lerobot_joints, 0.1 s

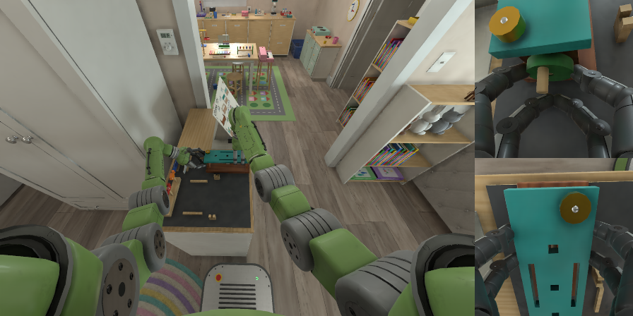R joints -20 44 20 37 136 125 -25, 647 -2 103, 0 1 -100, -100 0 0, 73, tips 18 -45 147, 18 44 146, -18 44 146, -18 -45 146. L joints 20 30 21 37 84 -113 11, 645 200 53, 18 -70 -69, -97 0 -26, 39, tips 18 23 146, 18 -32 146, -18 -5 146, -18 5 145. Torso joints 732. Base. Camera 123 -8 753, 62 2 -79, 2 -100 -1
{"right_j1.pos": -19.8, "right_j2.pos": 44.3, "right_j3.pos": 19.7, "right_j4.pos": 37.1, "right_j5.pos": 136.1, "right_j6.pos": 125.5, "right_j7.pos": -24.5, "right_grip.pos": 58, "right_thumb_x.pos": 17.9, "right_thumb_y.pos": -45.2, "right_thumb_z.pos": 146.5, "right_index_x.pos": 18.4, "right_index_y.pos": 43.9, "right_index_z.pos": 146.2, "right_middle_x.pos": -18.4, "right_middle_y.pos": 44.0, "right_middle_z.pos": 146.4, "right_ring_x.pos": -18.4, "right_ring_y.pos": -45.1, "right_ring_z.pos": 146.3, "left_j1.pos": 20.1, "left_j2.pos": 29.7, "left_j3.pos": 21.3, "left_j4.pos": 37.1, "left_j5.pos": 83.9, "left_j6.pos": -112.8, "left_j7.pos": 10.5, "left_grip.pos": 31, "left_thumb_x.pos": 18.2, "left_thumb_y.pos": 23.0, "left_thumb_z.pos": 146.4, "left_index_x.pos": 18.4, "left_index_y.pos": -31.5, "left_index_z.pos": 146.1, "left_middle_x.pos": -18.4, "left_middle_y.pos": -5.0, "left_middle_z.pos": 145.7, "left_ring_x.pos": -18.4, "left_ring_y.pos": 5.3, "left_ring_z.pos": 145.5, "t1.pos": 731.9, "forward.pos": 0.0, "left.pos": 0.0, "turn_left.pos": 0.0}

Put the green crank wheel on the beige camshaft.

{"right_j1.pos": -20.1, "right_j2.pos": 45.2, "right_j3.pos": 19.0, "right_j4.pos": 36.7, "right_j5.pos": 136.6, "right_j6.pos": 124.9, "right_j7.pos": -23.8, "right_grip.pos": 46, "right_thumb_x.pos": 18.2, "right_thumb_y.pos": -15.6, "right_thumb_z.pos": 140.8, "right_index_x.pos": 21.4, "right_index_y.pos": -3.1, "right_index_z.pos": 132.3, "right_middle_x.pos": -15.4, "right_middle_y.pos": -4.0, "right_middle_z.pos": 132.4, "right_ring_x.pos": -15.4, "right_ring_y.pos": 3.9, "right_ring_z.pos": 131.3, "left_j1.pos": 19.1, "left_j2.pos": 28.8, "left_j3.pos": 21.8, "left_j4.pos": 37.8, "left_j5.pos": 83.9, "left_j6.pos": -112.4, "left_j7.pos": 11.1, "left_grip.pos": 18, "left_thumb_x.pos": 18.2, "left_thumb_y.pos": 2.0, "left_thumb_z.pos": 138.4, "left_index_x.pos": 18.4, "left_index_y.pos": -0.5, "left_index_z.pos": 136.1, "left_middle_x.pos": -18.4, "left_middle_y.pos": 22.0, "left_middle_z.pos": 129.7, "left_ring_x.pos": -18.4, "left_ring_y.pos": -21.7, "left_ring_z.pos": 129.5, "t1.pos": 731.9, "forward.pos": -0.2, "left.pos": 0.1, "turn_left.pos": 0.0}
